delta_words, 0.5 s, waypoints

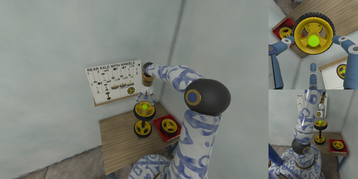R 83 496 481, 0 100 0, -75 1 66, 99, tips 0 -58 147, 50 29 147, -49 29 147. Base. Camera 1572, 0 63 78, 100 0 0

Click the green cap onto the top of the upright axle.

R right 12 up 33 near 82 tipaway 0 open 1t500500500i500500499m500500500 B500500500
